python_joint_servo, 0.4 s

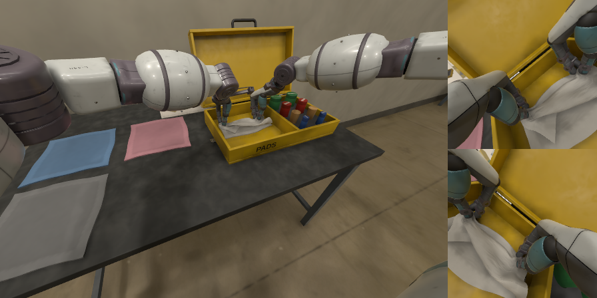R joints -25 119 48 90 94 -42 19, 835 -450 37, -7 -1 -100, 98 16 -7, 0, tips 21 46 154, 31 66 155, 5 65 155. L joints 134 1 -104 76 65 -64 74, 846 -266 42, 0 -1 -100, -98 18 0, 0, tips 22 -47 154, 31 -66 156, 6 -66 151. Torso joints 278. Base. Head -22 42. Camera 255 -31 434, 69 -28 -67, -37 -93 0
right.servo_j([-0.443, 2.076, 0.833, 1.577, 1.632, -0.729, 0.331])
right.gripper.move(0.000)
right.move_thumb(0.021, 0.046, 0.154)
right.move_index(0.031, 0.066, 0.155)
right.move_middle(0.005, 0.065, 0.155)
left.servo_j([2.339, 0.011, -1.809, 1.319, 1.133, -1.124, 1.296])
left.gripper.move(0.000)
left.move_thumb(0.022, -0.047, 0.154)
left.move_index(0.031, -0.066, 0.156)
left.move_middle(0.006, -0.066, 0.151)
torso.move(0.278)
base.move(0.000, 0.000, 0.000)
head.move(-0.384, 0.734)

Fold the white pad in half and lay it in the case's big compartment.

right.servo_j([-0.428, 2.074, 0.834, 1.580, 1.638, -0.744, 0.328])
right.move_thumb(0.026, 0.085, 0.136)
right.move_index(0.028, 0.041, 0.144)
right.move_middle(0.007, 0.053, 0.148)
left.servo_j([2.350, 0.016, -1.797, 1.331, 1.141, -1.138, 1.293])
left.move_thumb(0.026, -0.083, 0.137)
left.move_index(0.028, -0.038, 0.143)
left.move_middle(0.007, -0.063, 0.150)
head.move(-0.382, 0.734)
